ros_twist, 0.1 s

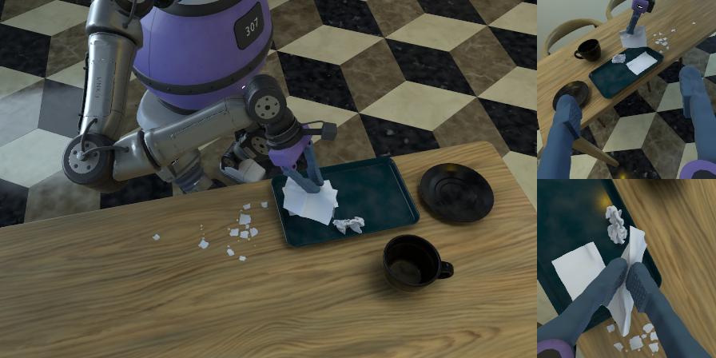R 516 -302 136, 51 3 -86, 7 -100 0, 2. L 409 118 302, 26 -90 -35, -96 -28 -1, 100. Camera 734 -800 892, -32 49 -81, 84 54 0

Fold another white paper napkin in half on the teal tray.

right_twist: {linear: {x: 0.006, y: 0.186, z: 0.004}, angular: {x: 0.02, y: -0.09, z: 0.70}}
right_gripper: {position: 0.004}
left_twist: {linear: {x: 0.000, y: 0.000, z: 0.000}, angular: {x: 0.00, y: 0.00, z: 0.00}}
left_gripper: {position: 0.100}
